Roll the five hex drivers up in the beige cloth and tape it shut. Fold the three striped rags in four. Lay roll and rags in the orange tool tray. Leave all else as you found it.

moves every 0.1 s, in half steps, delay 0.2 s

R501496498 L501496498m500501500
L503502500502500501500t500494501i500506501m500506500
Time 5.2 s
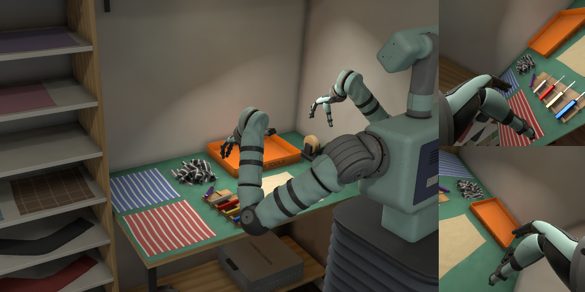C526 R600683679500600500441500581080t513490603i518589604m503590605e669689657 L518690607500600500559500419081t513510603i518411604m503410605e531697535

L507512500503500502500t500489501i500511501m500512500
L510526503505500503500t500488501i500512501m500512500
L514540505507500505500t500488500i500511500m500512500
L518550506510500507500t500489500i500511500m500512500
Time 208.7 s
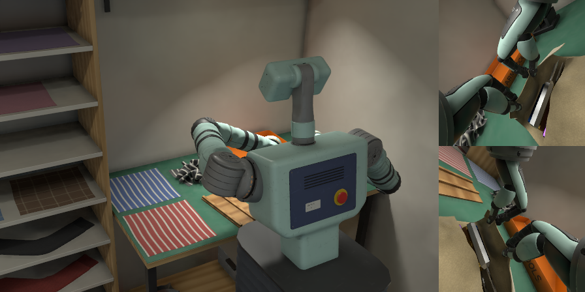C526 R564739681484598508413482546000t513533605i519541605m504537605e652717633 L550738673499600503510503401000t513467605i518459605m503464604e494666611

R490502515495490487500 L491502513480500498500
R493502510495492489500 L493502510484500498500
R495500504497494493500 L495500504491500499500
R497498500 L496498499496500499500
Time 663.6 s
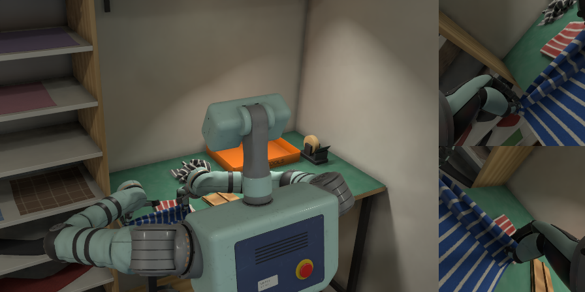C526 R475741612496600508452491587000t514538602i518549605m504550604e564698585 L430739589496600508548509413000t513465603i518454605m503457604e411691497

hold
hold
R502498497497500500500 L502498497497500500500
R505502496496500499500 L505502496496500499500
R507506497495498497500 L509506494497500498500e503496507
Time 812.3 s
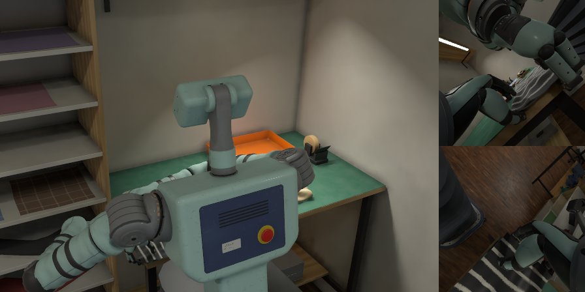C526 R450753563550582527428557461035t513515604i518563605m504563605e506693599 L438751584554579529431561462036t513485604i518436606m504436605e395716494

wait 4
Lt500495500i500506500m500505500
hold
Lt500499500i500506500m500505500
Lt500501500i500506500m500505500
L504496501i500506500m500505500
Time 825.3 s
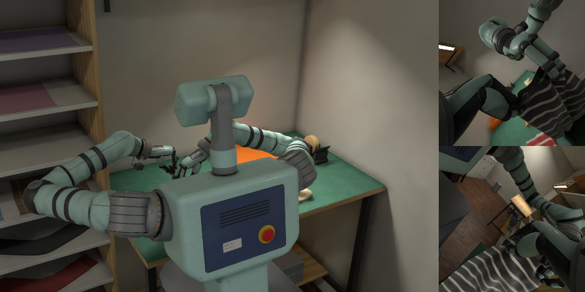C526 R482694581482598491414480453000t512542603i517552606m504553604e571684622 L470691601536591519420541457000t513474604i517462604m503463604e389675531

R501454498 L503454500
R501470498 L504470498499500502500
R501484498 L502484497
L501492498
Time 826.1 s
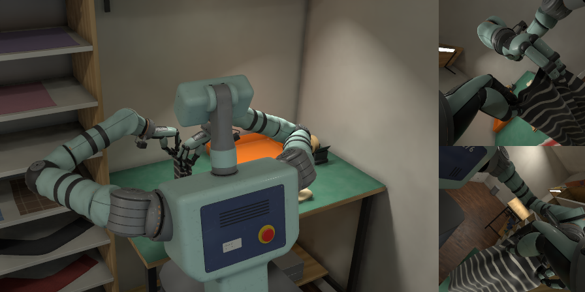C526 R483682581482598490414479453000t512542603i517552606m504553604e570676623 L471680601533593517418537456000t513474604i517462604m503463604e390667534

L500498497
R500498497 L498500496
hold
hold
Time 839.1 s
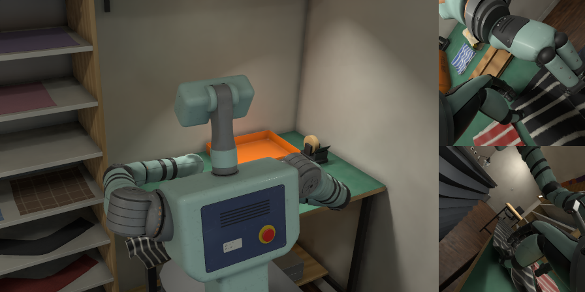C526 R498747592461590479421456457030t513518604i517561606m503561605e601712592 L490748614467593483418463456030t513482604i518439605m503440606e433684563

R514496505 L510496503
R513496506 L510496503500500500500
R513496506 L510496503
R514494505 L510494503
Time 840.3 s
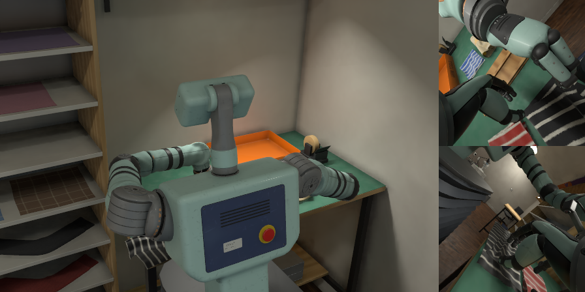C526 R504736595461590479421456457030t513518604i517561606m503561605e607703594 L495736616467593483418463456030t513482604i518439605m503440606e436676566

hold
hold
L492496494501500498500
R498496496501500498500 L482494487503500495500
R493496495502500497500 L471492479504500491500
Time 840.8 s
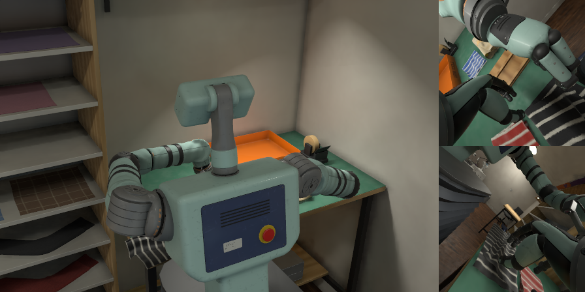C526 R504735595461590479421456457030t513518604i517561606m503561605e607703594 L495735616467593482418463456030t513482604i518439605m503440606e436676566

R491498496503500495500 L460490474505500489500
R491498496505500493500 L455490470506500487500
R493498495505500493500 L453490469506500487500
R493498495503500495500 L453490469506500487500
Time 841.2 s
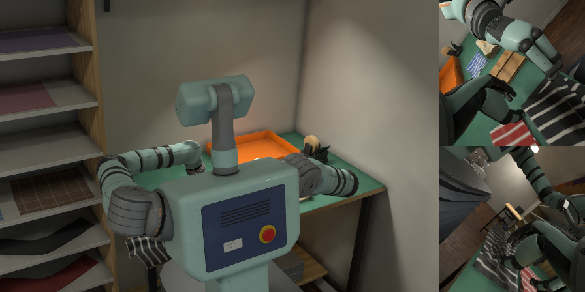C526 R503735595464591481420459457030t513518604i517561606m503561605e606702596 L488734612474596486416471454030t513482604i518439605m503440606e422677560

R492498494502500494500 L453490469505500486500
R490498493503498492500 L454492468506500485500
R487498494505500493500 L455496466508500486500
R483500490505500493500 L457502460506500487500
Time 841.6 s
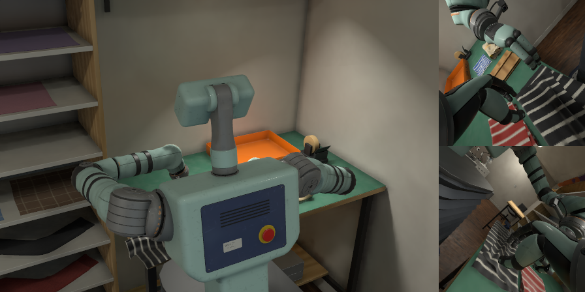C526 R502736594468593483418464456030t513518604i517561606m503561605e603701599 L478732606484598492414482453030t513482604i518439605m503440606e407680550

R479502488505500493500 L460508457504500488500
R478504487506500492500 L461510455505500486500
R478504487506500492500 L462510453506500487500
R475504487504500491500 L462510453506500487500
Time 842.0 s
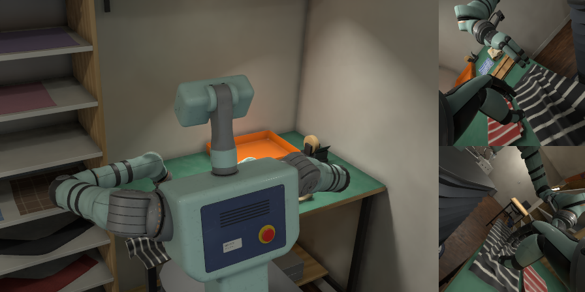C526 R498737593474595486416470454030t513518604i517561606m503561605e599701602 L469734598494600497412494452030t513482604i518439605m503440606e396685537

R476504488504500491500 L462510453506500487500
R476504488506500492500 L462510453506500487500
R478504487506500492500 L464510455506502487500
R479504488505500493500 L467510457505500489500
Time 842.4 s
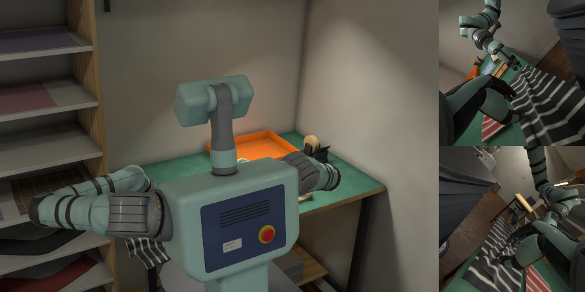C526 R493738591480597489414477453030t513518604i517561606m503561605e592703606 L460736588504600503412505452030t513482604i518439605m503440606e388689521

R481506489503500495500 L471512462504500491500
R487510491501500496500 L478516472503500492500
R493512493502500497500 L488516482501500496500
R498514496501500498500 L497516490
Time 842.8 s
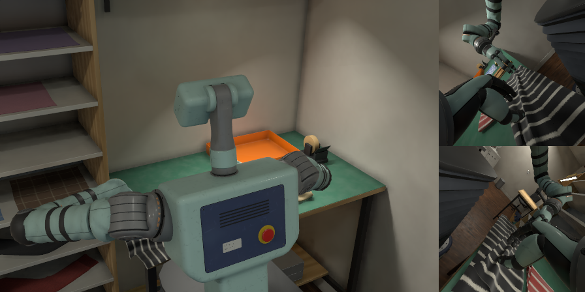C526 R488740588485599492414483453030t513518604i517561606m503561605e586705608 L453739579512599507413514453030t513482604i518439605m503440606e384691508

R500514497 L501514496
R500512497 L501510498
R501506498 L500506497
hold
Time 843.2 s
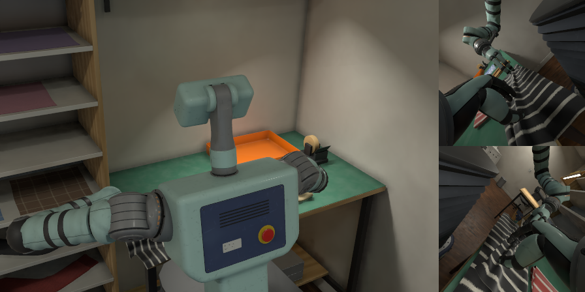C526 R487744588486599492413484453030t513518604i517561606m503561605e585706608 L452743578513599507413515453030t513482604i518439605m503440606e384693506

L501498498501500498500
R500498497
L501498498
hold
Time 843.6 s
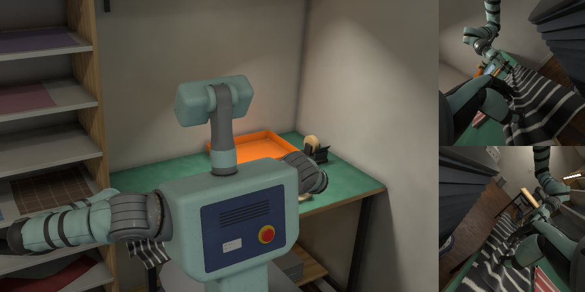C526 R487745588486599492413484453030t513518604i517561606m503561605e585707607 L452744578514599508413516453030t513482604i518439605m503440606e384694506

R502500497 L500502500
R501504496 L500504500
R499506494 L499508502
R499510494 L499512502499500502500
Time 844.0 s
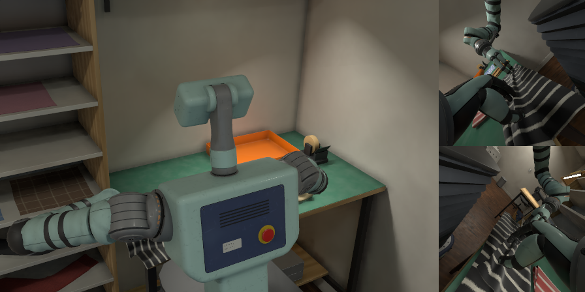C526 R487745588486599492413484453030t513518604i517561606m503561605e585707607 L452745578514599508413516453030t513482604i518439605m503440606e384694506

R501510496 L499512502
R500510497 L498510503
R500508497 L500508500502500501500
R501506498 L501506498
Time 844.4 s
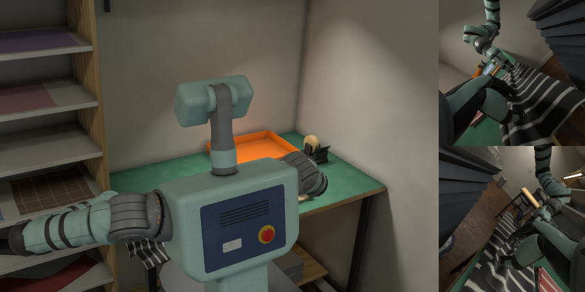C526 R487748587486599492413484453030t513518604i517561606m503561605e585709606 L452748578514599507413515453030t513482604i518439605m503440606e385696507

R501504498 L501506498
R500504497 L501504498
R501502498 L501502498
R501502498 L500502497
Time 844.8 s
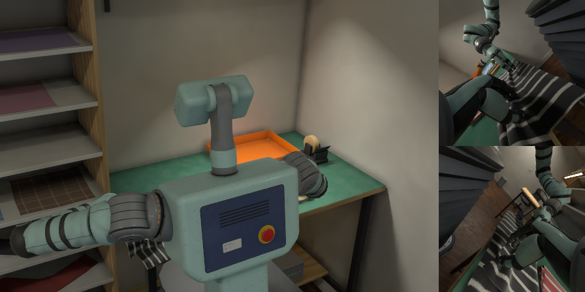C526 R487750587486599492413484453030t513518604i517561606m503561605e584710605 L451750579513599508413515453030t513482604i518439605m503440606e386697506

hold
L500498500
Rt499500500
L501498498t500501501
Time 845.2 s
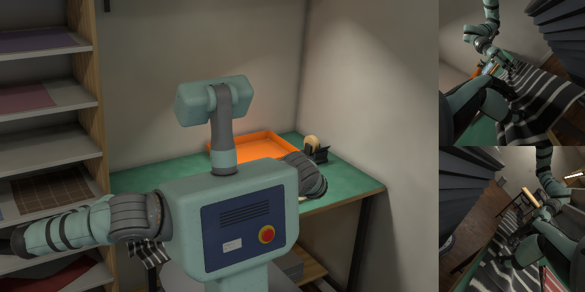C526 R487751587486599492413484453030t513518604i517561606m504561605e584710605 L451751579513599508413515453029t513481604i518439605m503440606e386697506

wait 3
R501500498
Rt500499500
hold
Lt500502500
hold
hold
L502500497
R503500500 L506500495t500502500
R504500501 L509498491
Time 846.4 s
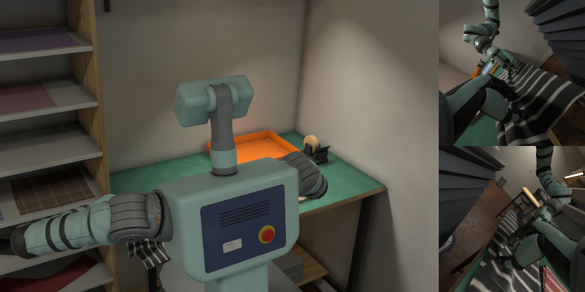C526 R487751587486599492413484453030t513518604i517561606m503561605e584710605 L451751579513599508413515453029t513482605i518439605m503440606e386697506

R507498500 L510498490
R507500500 L511500491t502501500
R506500499t499497501 L511498491
R506500499 L513498489t503500500
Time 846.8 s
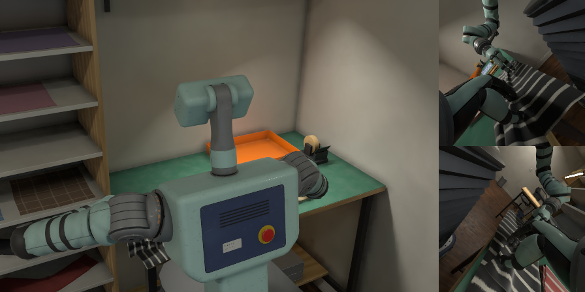C526 R488751587486599492413484453029t513519604i517561606m504561605e586710605 L453751577513599508413515453031t511483604i518439605m503440606e386697506

R507500500t500495501 L511500491
R507500500 L510500493
R507500500t501494501 L511498491t503499500
R506500502t501493501 L510498490
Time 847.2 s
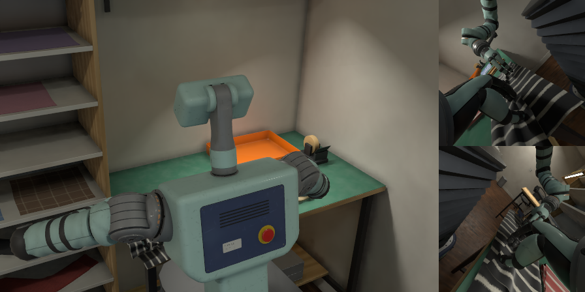C526 R489751587486599492413484453027t512521604i517561606m503561605e587709604 L455751576513599508413515453031t512483604i518439605m503440606e386698506

R506500502t501492501 L510500490
R507500500 L511498491
R507502500t501492501 L510498493
R507502500t501492501 L510500493
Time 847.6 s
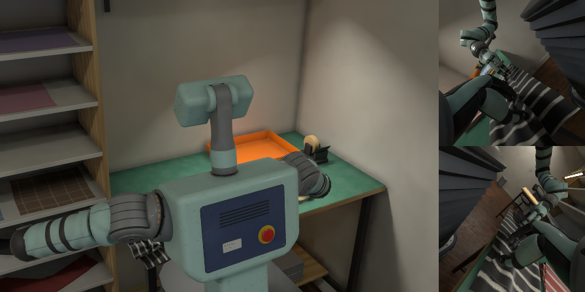C526 R490751587486599492413484453028t512520604i517561606m503561605e587709604 L457751574513599508413515453030t513482604i518439605m503440606e386698505

R507500500 L511500491t500499500
R507500500t501491501 L511498491
R507502500 L511498491
R507502500 L510500493t501500501
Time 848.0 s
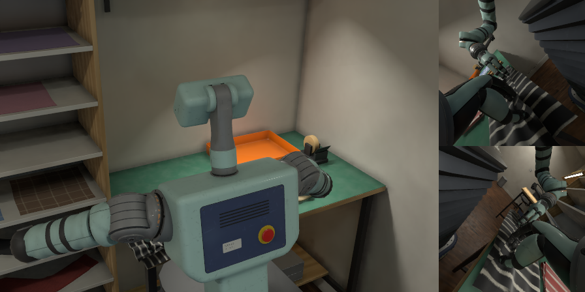C526 R491751588486599492413484453029t513519605i517561606m503561605e588709604 L458751572513599508413515453030t513482604i518439605m503440606e386699505

R509502501 L510500493
R509502501 L511500491
R507502500 L511500491
R507502500 L509500491t503500500
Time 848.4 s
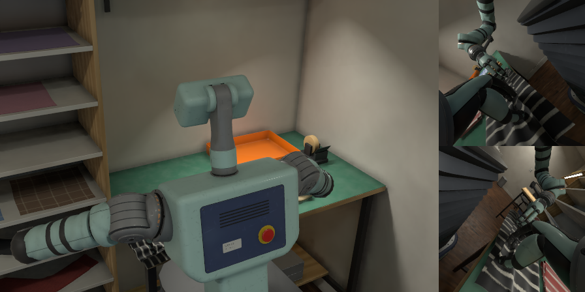C526 R492751588486599492413484453030t513518605i517561606m503561605e589708604 L460751571513599508413515453030t512482605i518439605m503440606e386699504

hold
Lt503500500
Lt503501500
Rt501493500
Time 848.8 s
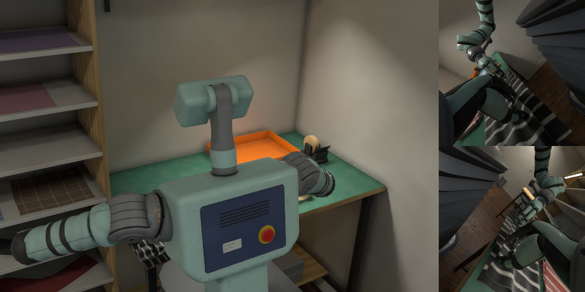C526 R493751588486599492413484453030t513518605i517561606m504561605e590708604 L462751570513599508413515453029t512481605i518439605m503440606e387700504

R504502498 L504500498t503501500
R507502497 L506500495t503501500
R508502499 L506500492
R510500497 L507500490t503501500
R510502497 L509500491
R508502499 L507500493
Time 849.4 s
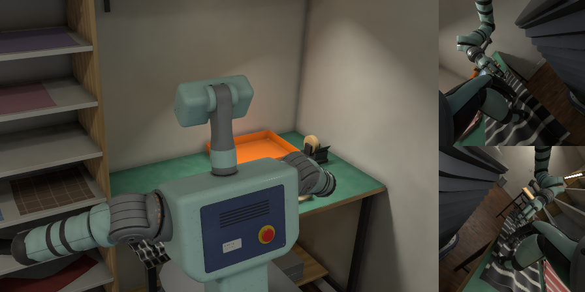C526 R494751588486599492413484453031t512517604i517561606m503561605e591707604 L463751568513599508413515453029t513481604i518439605m503439606e387700504

R508500499 L506500492
R508500496 L506500492
R508502496t502494501 L506500492t502502501
R510502497 L506500492
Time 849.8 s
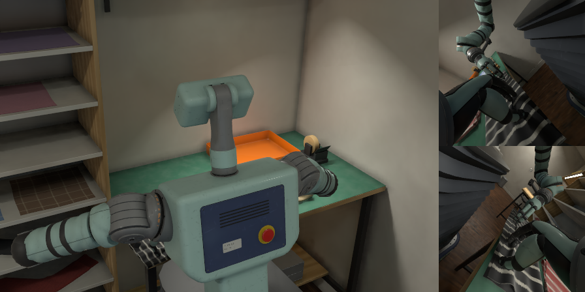C526 R495751588486599493413484453031t512517604i517561606m503561605e592707603 L464751567513599508413515453029t513481604i518439605m503439606e387701503

Rt502500500i500497499m500499500 L506500492t502503501
Rt502505500i500494499m500498500
Rt502506500i500494499
Rt502504500m500498500 L501500498t503504501
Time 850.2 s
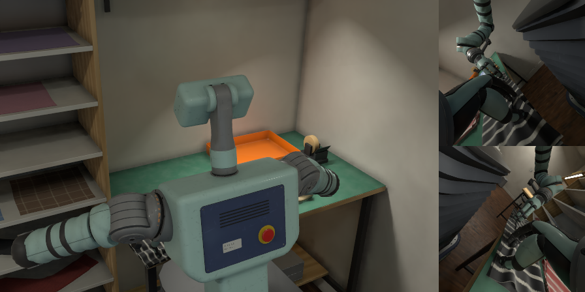C526 R496751588486599493413485453027t511519604i517558605m504560605e593706603 L464751566513599508413515453029t513481604i518439605m503439606e387701503

Rt501502500m500498500
hold
Rt501500500
hold
Rt501499500 Lt502503500
Ri500501500
Lt502506500i500498501m500498500
R500496497t501498501i500503501m500502500 L501496498t502507500i500497501m500497500
R500492497t501495501i500506501m500504500 L501494498t502508500i500498500
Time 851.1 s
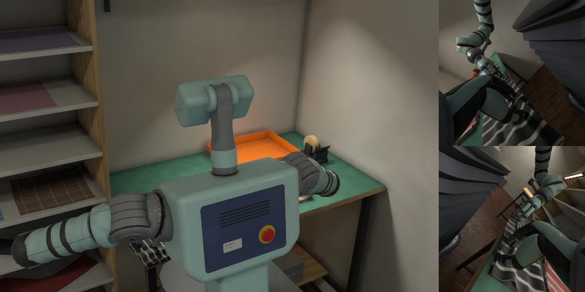C526 R496751588487599492413485453022t512522604i517555604m504557605e593706603 L465751566513599508413515453030t513482604i518439605m503439606e387701503

R501488498t501494501i500508501m500506501 L500488497
R500484497i500506500m500505500 L500484497
R496482495501500498500m500503500 L497482500501500498500t499498500
R491482491502500497500 L490482503502500497500t498496500
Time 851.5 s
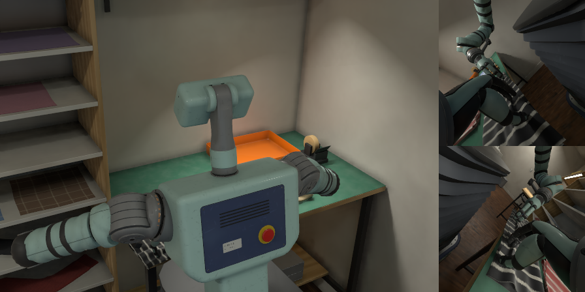C526 R496749587486599492413484453032t512517605i518562606m504562605e593705603 L464749566513599508413515453039t515489604i518437605m503437606e386700503

R476480483506500492500 L478482507503500492500
R462478473508500486500 L465484512506500487500
R454476468510500483500 L455484515508500486500
R451474465511500481500 L451484514508500486500
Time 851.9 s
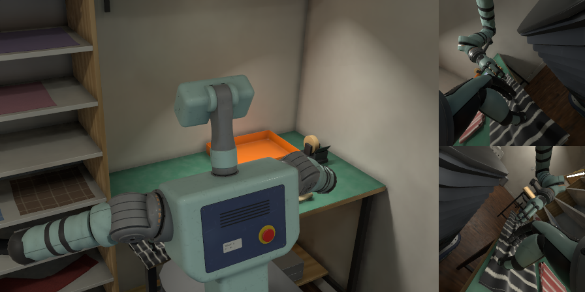C526 R492746585491600495413490452035t513516605i518564605m503564605e586705608 L461746568517598509414520453037t513486604i518437605m503437606e384696500

R451474465511500481500 L452484515509500484500
R453478466511500481500 L454484516509500484500
R451484465511500481500 L459486513509500484500
R447488465511500481500 L469492510508500486500
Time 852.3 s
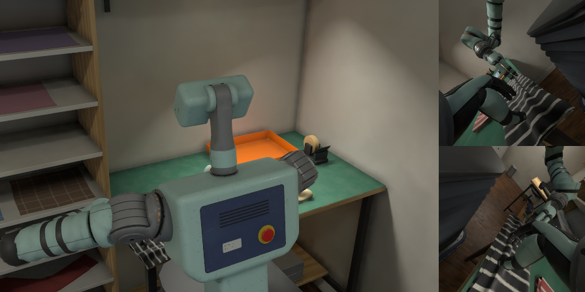C526 R483742579504600502412505452035t513516605i518564605m503564605e569704614 L452743571527595515416531455036t513485604i518437605m503437606e383694495

R445494463511500478500e385480500 L475498507506500487500
R447498465511500478500e388480489 L478500504506500487500
R445498463512500479500 L479500502506500487500
R444500465513500482500 L482500502506500487500
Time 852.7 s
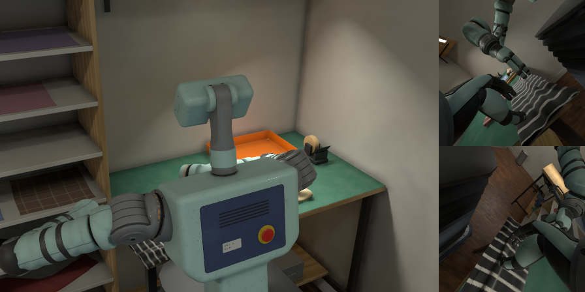C526 R470740571523597512415525454035t513516605i518564605m503564605e538698616 L444741574539590520421544457036t513485604i518437605m503437606e385699489

R445500466511500481500 L483500503508500489500
R447500465511500481500 L482500504508498489500
R447500465511500481500 L480500503506500487500
R450502467511500481500 L483500503506500487500
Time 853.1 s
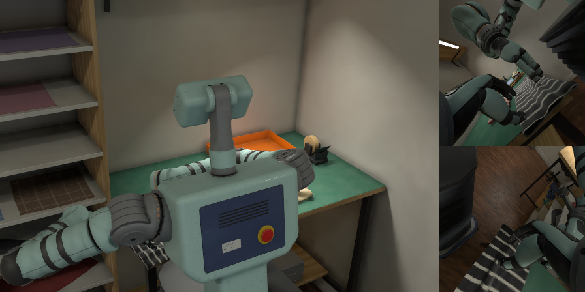C526 R458740564538590520421543457035t513516605i518564605m503564605e515690608 L439742575547584525426554460036t513485604i518437605m503437606e387704487

R461508475509500487500 L489506502506500492500e517528497
R476514483505500493500 L494512501503500495500e518530498
R490520490502500497500 L500518500e519526501
R498524496 L503522500e516524502
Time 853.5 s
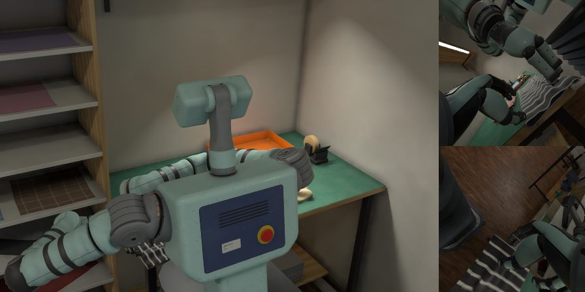C526 R448742558550582527427557461035t513516605i518564605m503564605e502687597 L435743576554579529430561463036t513485604i518437605m503437606e390709486

R500526497 L504522501e517524504
R500528500 L503522500e517522504
R501526498 L503522500
R502526497 L504520501
